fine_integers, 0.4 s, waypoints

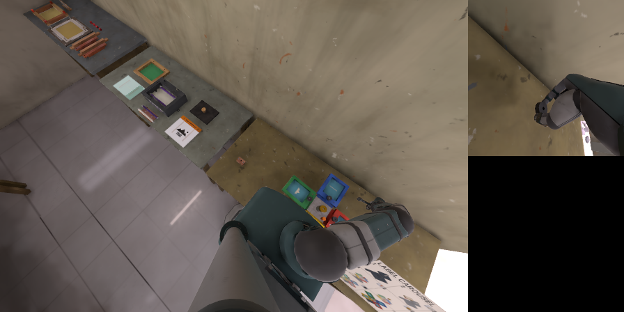R 599 -396 875, -7 -27 -96, 96 -28 0, 11, tips 15 28 124, 15 65 125, 7 45 63. Base. Camera -18 210 1913, 27 24 -93, 66 -75 0
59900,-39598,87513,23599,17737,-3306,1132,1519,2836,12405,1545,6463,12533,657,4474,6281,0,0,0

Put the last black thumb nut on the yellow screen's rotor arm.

49856,-31885,95591,23599,17735,-3307,0,1639,4358,11927,1742,5025,12051,657,4485,6286,-5,0,0
